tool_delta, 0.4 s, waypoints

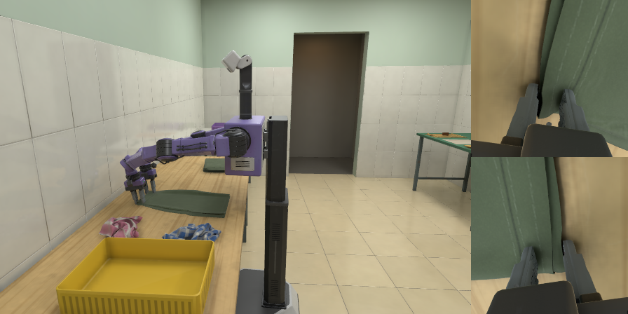R -489 599 1627, 15 99 -8, -99 15 8, 32. L -504 599 1482, 16 99 5, 99 -15 -8, 27. Base. Camera 616, 0 24 97, 100 1 0

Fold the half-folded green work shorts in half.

R499495503500500500489 L500505504500500500490 B499500500
